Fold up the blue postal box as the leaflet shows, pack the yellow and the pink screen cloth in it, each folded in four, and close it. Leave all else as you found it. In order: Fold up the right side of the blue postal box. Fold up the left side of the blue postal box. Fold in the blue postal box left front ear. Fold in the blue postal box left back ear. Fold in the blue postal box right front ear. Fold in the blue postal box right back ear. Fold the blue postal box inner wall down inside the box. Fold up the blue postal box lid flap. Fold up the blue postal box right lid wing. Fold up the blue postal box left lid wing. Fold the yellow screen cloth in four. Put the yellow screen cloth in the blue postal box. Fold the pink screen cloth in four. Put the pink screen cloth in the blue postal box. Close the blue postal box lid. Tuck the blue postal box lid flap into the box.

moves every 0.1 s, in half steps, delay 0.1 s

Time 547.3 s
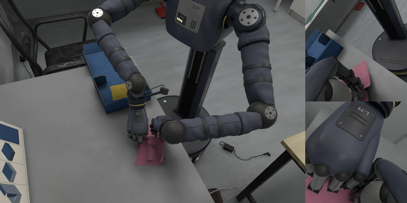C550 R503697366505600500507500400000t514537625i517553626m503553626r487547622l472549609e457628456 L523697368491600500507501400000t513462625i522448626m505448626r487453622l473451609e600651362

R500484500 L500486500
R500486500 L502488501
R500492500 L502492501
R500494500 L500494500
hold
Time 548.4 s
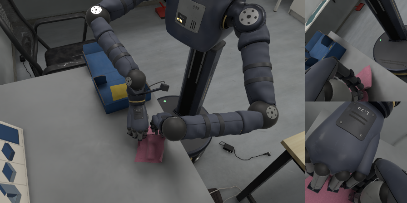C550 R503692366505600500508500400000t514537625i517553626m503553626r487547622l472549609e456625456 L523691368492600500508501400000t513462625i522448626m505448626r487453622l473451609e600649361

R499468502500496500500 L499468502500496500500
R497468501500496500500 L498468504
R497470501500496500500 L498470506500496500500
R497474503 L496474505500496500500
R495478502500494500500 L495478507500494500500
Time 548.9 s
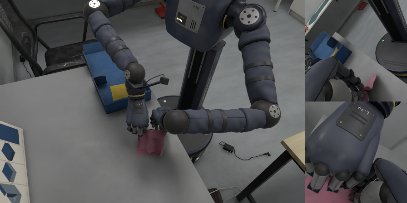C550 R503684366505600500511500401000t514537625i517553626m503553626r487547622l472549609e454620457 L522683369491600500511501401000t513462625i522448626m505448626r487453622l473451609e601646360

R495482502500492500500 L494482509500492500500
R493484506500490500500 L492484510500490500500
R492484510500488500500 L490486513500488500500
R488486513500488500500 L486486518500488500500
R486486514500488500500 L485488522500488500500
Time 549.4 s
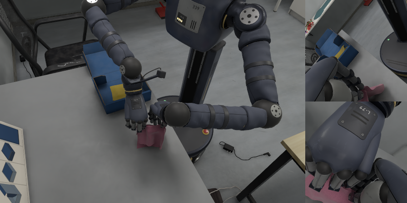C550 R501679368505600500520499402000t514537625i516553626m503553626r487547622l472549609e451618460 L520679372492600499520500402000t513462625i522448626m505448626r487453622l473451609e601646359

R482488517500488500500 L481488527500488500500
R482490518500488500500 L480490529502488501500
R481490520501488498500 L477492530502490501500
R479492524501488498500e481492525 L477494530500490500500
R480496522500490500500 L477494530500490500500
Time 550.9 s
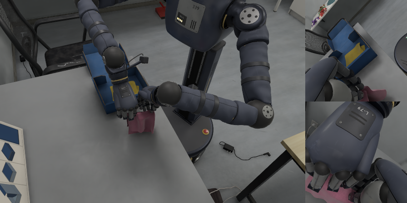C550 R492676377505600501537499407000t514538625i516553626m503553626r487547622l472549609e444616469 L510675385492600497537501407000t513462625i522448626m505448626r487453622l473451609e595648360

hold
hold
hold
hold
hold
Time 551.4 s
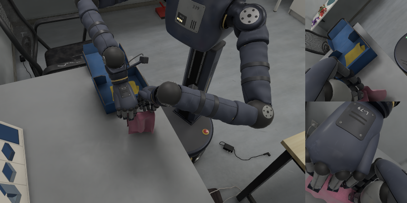C550 R492676377505600501537499407000t514538625i516553626m503553626r487547622l472549609e444616469 L510675385492600497537501407000t513462625i522448626m505448626r487453622l473451609e595648360

hold
hold
hold
R498500504 L498500504
R496502509 L496502509
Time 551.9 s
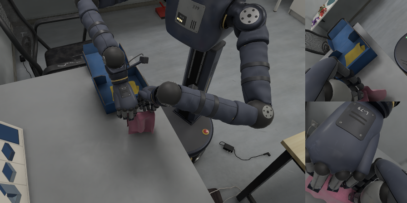C550 R492676378505600501537499407000t514538625i516553626m503553626r487547622l472549609e444616470 L510675385492600497537501407000t513462625i522448626m505448626r487453622l473451609e595648360

R493504517 L493502517
R491504522 L491504522
R488504525 L489504526
R489504528 L487504527
R487504527 L486504529
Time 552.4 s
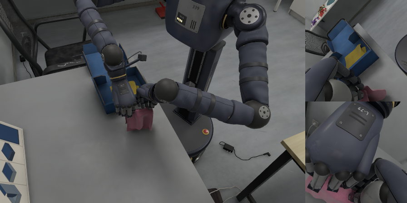C550 R490677383505600501537499407000t514538625i516553626m503553626r487547622l472549609e441617475 L508676390492600497537501407000t513462625i522448626m505448626r487453622l473451609e592649361

R487506527 L488506530
R488506530 L489506528
R488504530 L489506528
R486504529 L488504530
R486506529 L486504529
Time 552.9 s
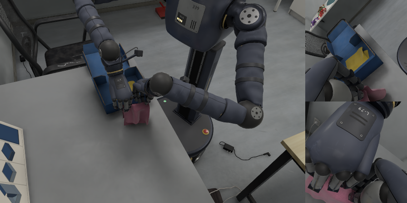C550 R486678391505600501537499407000t514538625i516553626m503553626r487547622l472549609e438617483 L505678398492600497537501407000t513462625i522448626m505448626r487453622l473451609e588652363

R486506529e489492528 L486506529
R489506528e491496527 L488506530
R489504528e491498529 L489504528
R488506530 L489506528
R488506530 L488508530
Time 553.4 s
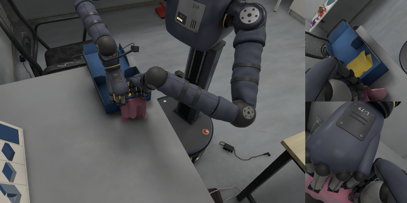C550 R483680399505600501537499407000t514538625i516553626m503553626r487547622l472549609e435617491 L501680406492600497537501407000t513462625i522448626m505448626r487453622l473451609e583654364

R485502526 L487504527
R489506528 L488506530
R489508528 L488506530
R488508530 L489506528
R486508529498500499500 L489506528498500499500
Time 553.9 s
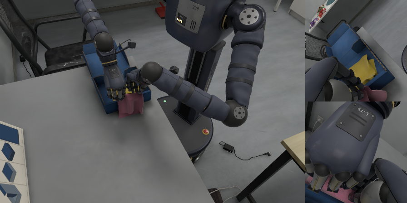C550 R479682406505600501537499407000t514538625i516553626m503553626r487547622l472549609e433618499 L497681414492600497537501407000t513462625i522448626m505448626r487453622l473451609e577656367

R486508529496500498500 L488508530496500498500
R488508530496500498500 L488508530496500498500
R488508530496500498500 L488508530496500498500
R486508529496500498500 L489508528496500498500
R489510528 L487510527496500498500
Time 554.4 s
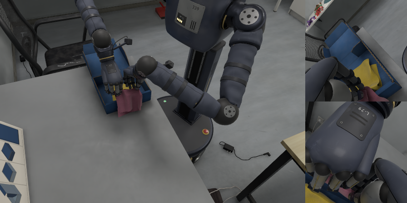C550 R476684414506600498537496407000t514538625i516553626m503553626r487547622l472549609e432619510 L494684422493600494537497407000t513462625i522448626m505448626r487453622l473451609e571658370

R489512526496500498500 L487512527
R488514525 L489514526496500498500
R488516525496500498500 L490514524
R489518526497500497500 L489516526496500500500
R489518526497500497500e503498525 L489518526496500498500
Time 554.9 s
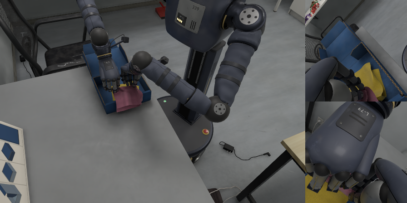C550 R473688422508600494537492407000t514538625i516553626m503553626r487547622l472549609e433621519 L491687429495599491537494407000t513462625i522448626m505448626r487453622l473451609e565659374

R488518523496498498500e504500523 L488518523496500498500
R489518521 L489520521496500498500
R488520523496500498500 L490520524496500498500
R488522523494500498500 L490520524496500498500
R488522523494500498500 L489520521494500498500
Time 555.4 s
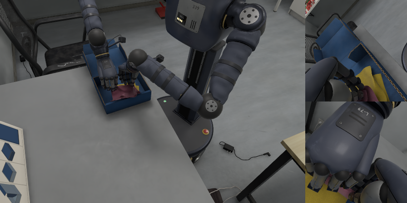C550 R470693428510599491537488408000t514538625i516553626m503553626r487547622l472549609e434622527 L488693436496599487537489408000t513462625i522448626m505448626r487453622l473451609e560661378

R488520523494500498500 L491520522494500500500
R490518524494500498500 L490518524496500500500
R491516522 L490518524496500498500
R491514522498500499500 L491514522
R490510520 L490510520498500499500
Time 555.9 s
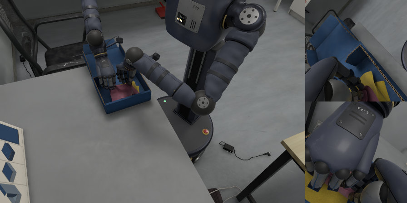C550 R467698434511598487537483409000t514538625i516553626m503553626r487547622l472549609e436624534 L485698442498598483536485408000t513462625i522448626m505448626r487453622l473451609e555662383

R492508514498500499500 L493506517
R495506511 L495504511
R498502506
hold
hold
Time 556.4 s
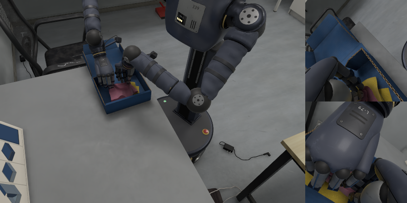C550 R465700437512598485537482409000t514538625i516553626m503553626r487547622l472549609e437624537 L484699445498598482536484408000t513462625i522448626m505448626r487453622l473451609e553663385

hold
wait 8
Rt503524490m501494496r500501500l500501500 Lt504478491i498511495m500506497
Rt502514495i504492497m501499498r500506500l499505500 L500502500t503487495i499504497m499500498r500494500l499494501
R499502502t501500498i504505499m501507499r500512500l499515501 L499502502t502501499i499494499m499493499r500487500l499488501
R499504502502500501500t500493499i502509499m501509499r500514500l500516501 L499502502t502509500i500489500m500490499r499482502l500486500
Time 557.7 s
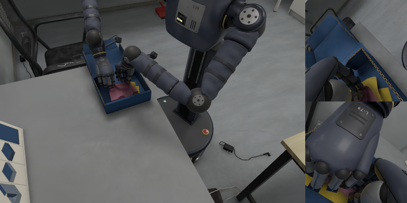C550 R465700437512598486537482409002t515538624i520555626m504556625r487553622l471555610e437624537 L483700445498598482536484408000t513460624i521445625m504445625r487447622l472445610e553663385

R499504502t500491500i501510499m500508500r500510500l501510500 L499502502502500501500t502511501i500490500m500491500r500490500
R499502502502500501500r500506500l501504499 L499504502i500494500r501496499l500494499
Rt500497500i501502500m500501500 Lt500502500i500499500m500499500
R499500502 L499502502l500499500
hold
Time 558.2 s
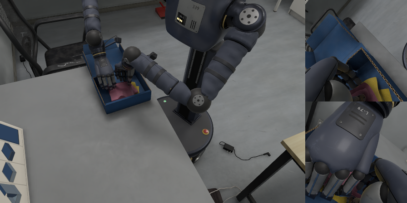C550 R465701438511598487537484408018t515530624i521563625m504563625r487564622l472566609e437624537 L483700446498598483536485408018t515470624i521437625m504437625r488436622l472434609e553663386

hold
hold
R502496501502500501500 L502494501502500501500
R502490501504500502500 L502488501504500502500
R500482500506500502500 L500482500506500502500
R500474500507500503500 L500476500507500503500
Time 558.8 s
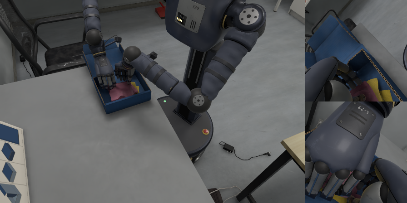C550 R465699438510599489537486408018t515530624i521563625m504563625r487564622l472566609e436623536 L483698446497599485536488408018t515470624i521437625m504437625r488436622l472434609e554663385

R500468500507500503500 L500468500507500503500
R500464500507500503500 L500464500506500502500
R501462498506500502500e496476494 L500462500506500502500
R501464498506500502500e497480492 L503462499507500503500
R501466498506500502500e499488493 L503466497507500503500
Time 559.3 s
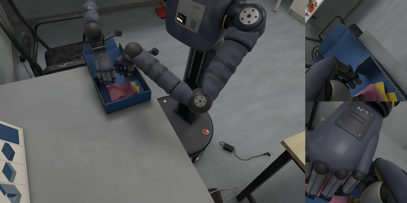C550 R465689438508600496537493407018t515530624i521563625m504563625r487564622l472566609e436618536 L483688446494599492537495407018t515470624i521437625m504437625r488436622l472434609e554661383

R501470498506500502500e498490499 L503472497506500502500
R498474504500502500500e502488512 L503478493506500502500
R495476511494504500500 L505482487506500500500
R492478520492504499500 L508484480504498500500
R489480528494502498500 L511486472504498500500
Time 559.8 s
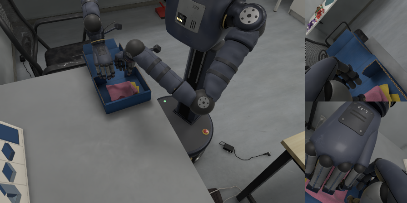C550 R464682440507600494535492407018t515530624i521563625m504563625r487564622l472566609e437615541 L484683444492600497537500407018t515470624i521437625m504437625r488436622l472434609e556660380

R486482533494502498500 L514488465506498500500
R484484534492502499500 L518488462507500499500
R485488537492504499500 L518492460507500499500
R484490539493504497500 L516494461
R485494537493504497500 L514496465504498500500
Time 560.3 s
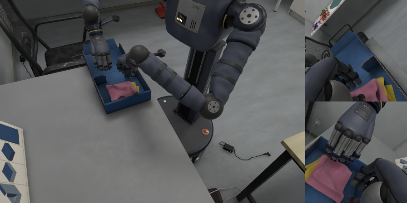C550 R460678449508599487532485407018t515530624i521563625m504563625r487564622l472566609e444614555 L488680434493600503538505408018t515470624i521437625m504437625r488436622l472434609e564659375

R486496533492504499500 L514498467506498500500
R487498532492504499500 L512500466506500500500
R489498532492504499500 L512500466506500500500
R488500534490506498500 L511502468506498500500
R488500534490506498500 L509502467504498500500
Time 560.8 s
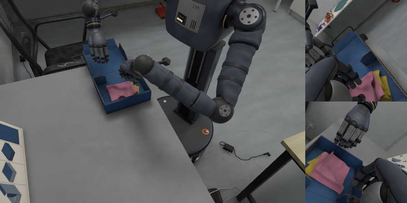C550 R456677459509597477527476407018t515530624i521563625m504563625r487564622l472566609e452612566 L492679424492599509539511409018t515470624i521437625m504437625r488436622l472434609e572660372

R490498535490506498500 L509500467504500500500
R490500535490506498500 L508500464506500500500
R490500535490506498500 L508502464506498500500
R490500535490506498500 L508502464504498500500
R492500536489506500500e536502534 L507502466504500500500
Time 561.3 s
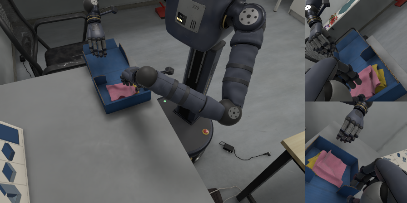C550 R454677467509594468522467408018t515530624i521563625m504563625r487564622l472566609e461610576 L494680415492599514540516410018t515470624i521437625m504437625r488436622l472434609e578659369

R492500536489506500500 L505502465506500500500
R494500532490504498500 L505502467506498500500
R493500527493504497500 L505502472504498500500
R495500522496504498500 L505504478
R496500516497502501500 L502502486502500501500
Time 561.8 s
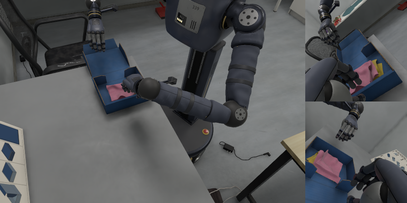C550 R452676476508591460517459411018t515530624i521563625m504563625r487564622l472566609e470611582 L495680407491598518541520411018t515470624i521437625m504437625r488436622l472434609e581659368

L500500494
R499500502498500499500 L501500498
hold
hold
R500498504502502501500t500503500i500497500m500496500r500496500l500496500 L496500505498500499500t500504500i500496500m500496500r500496500l500496500
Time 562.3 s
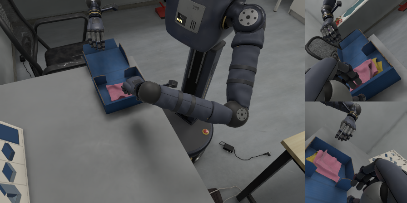C550 R451676477508590458517457411018t515530624i521563625m504563625r487564622l472566609e471611583 L496680406491598519541521411018t515470624i521437625m504437625r488436622l472434609e582659368

R500494511t500504500i500496500 L490500509
R500488517501504498500 L482502512496500498500
R497482523501508498500t500503500 L476506516495500496500
R497480529502510501500t500501500 L473508519493500495500
R497478533502510501500t500504499i500498500m500499500 L475510518493500497500
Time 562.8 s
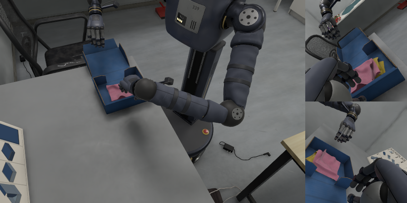C550 R450673483505591459511459410010t515534624i521559625m504560625r487560622l472562609e478609587 L490682409494599515541516410026t515474624i521433625m504433625r488432622l472431609e575659370

R497478533502510501500t500499500i500501500m500501500 L478512517493500497500
R497476533503510499500t500505499i500498500m500499500 L482516512493500497500
R495476533503510499500t500498501i500501500m500500501 L488516508493500497500
R495478533502510501500t500498501 L493518506494500498500
R497478533502510501500 L497522503496500498500
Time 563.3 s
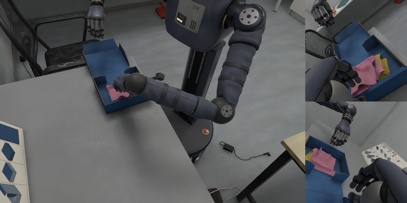C550 R449667491502592460503460408008t515536624i521559625m504559626r487560622l472562609e491606591 L486685412497600509541510409026t515474624i521433625m504433625r488432622l472431609e570659371

R497478533503510499500m500500499 L500526500
R497478533503510499500 L503528499
R495478533502508501500 L503530499
R497478529502508501500 L500528500
R497482524503508499500 L500524500
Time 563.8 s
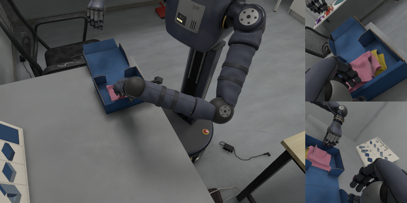C550 R448661500498593462495462408010t515534624i521560625m504559625r487560622l472562609e502602594 L486693412497600508541508409026t515474624i521433625m504433625r488432622l472431609e571661373

R499488519501506498500 L500516500
R497492512500504500500 L500510500
R498496506
hold
R500500500 L500500500
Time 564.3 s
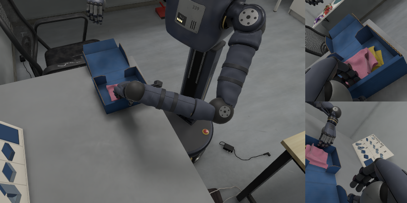C550 R448658504497593463491463408010t515534624i521560625m504559625r487560622l472562609e506601594 L486696412497600508541508409026t515474624i521433625m504433625r488432622l472431609e571662374

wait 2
R497502501500502500500
R490506503504506500500
R483510506506512500500
R473516508508520501500
R462520513510526502500e489484495
R454520514511530505500e486482497
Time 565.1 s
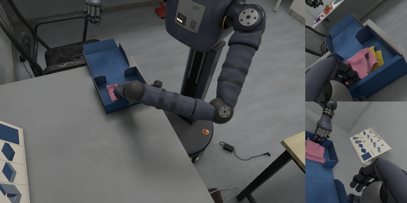C550 R443661506492595469480468407010t515534624i521560625m504559625r487560622l472562609e503598593 L486696412497600508541508409026t515474624i521433625m504433625r488432622l472431609e571662374

R446518517510534508500e483474493
R441514517506536511500e479468489
R440508515503536514500e475468488
R440500510497534518500e473468487
R441492506490532520500
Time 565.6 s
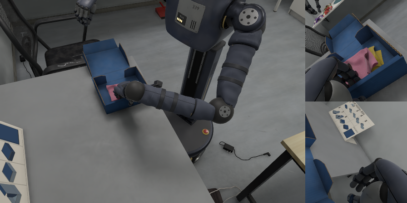C550 R424665511473594479452468418010t515534624i521560625m504559625r487560622l472562609e497590591 L486696412497600508541508409026t515474624i521433625m504433625r488432622l472431609e571662374

R447486502485526522500e465466479
R458484498482518523500e465466479
R474484494478508521500e464466477
R491494501481500516500e464464472
R510508506486490507500e466464473
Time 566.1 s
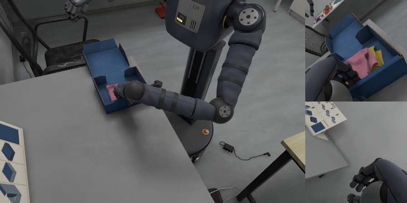C550 R414662511453583469450446432010t515534624i521560625m504559625r487560622l472562609e488581585 L486696412497600508541508409026t515474624i521433625m504433625r488432622l472431609e571662374

R526522515494482500500e471470475
R537532521500478494500e474472474
R543536526505478489500e473474472
R549534528505478487500
R550532527506478485500
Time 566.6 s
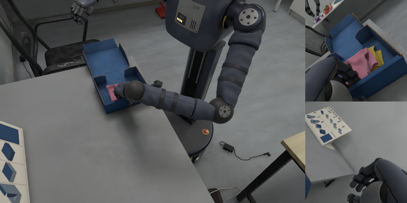C550 R424669515464585461459448425010t515534624i521560625m504559625r487560622l472562609e480573578 L486696412497600508541508409026t515474624i521433625m504433625r488432622l472431609e571662374

R546528525507480483500
R542522524505484483500
R533516520503488486500
R523510512504492491500
R515506506502496494500
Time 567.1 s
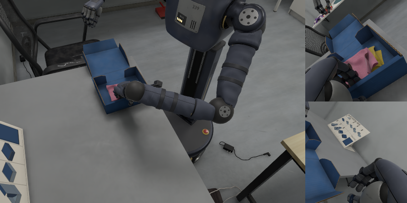C550 R436675521482590460465456417010t515534624i521560625m504559625r487560622l472562609e476570574 L486696412497600508541508409026t515474624i521433625m504433625r488432622l472431609e571662374

hold
hold
Rt500499500i500501500m500501500r500501500l501501500 Lt500499500r500501500l500501500
R498504504498498499500t500490500i500509500m500510500r500510500l500509500 Lt500494500i500505500m500504500r500505500l500505500
R498506506497496501500t500482500i500518500m500514500r500516500l498517500 Lt500495500
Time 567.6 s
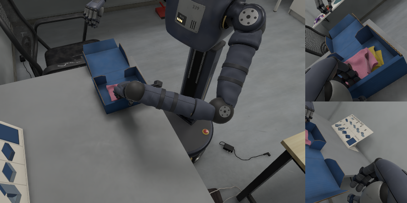C550 R437676522484590460466457416016t515532624i521562625m504562625r487563622l472565609e476570573 L486696412497600508541508409023t515472624i521434625m504434625r488434622l472432609e571662374

R496512509495494502500t500476500i500524501m500519501r500520500l499522500 Lt500495500i500505500m500504500r500505500l500505500
R497518514492492503500t500477500i500522500m500520501r500522500l500518499 Lt500496500i500505500m500504500r500505500l500505500
R496522516490490503500m500517500r500515500l502511499 Lt500496500i500505500m500504500r500505500l500505500
R495524517488490502500r500508499l502504499 Lt500496500i500505500m500505500r500505500l501505500
R494526515488490504500l501502499 Lt500496500i500506500m500505500r500505500l501505500
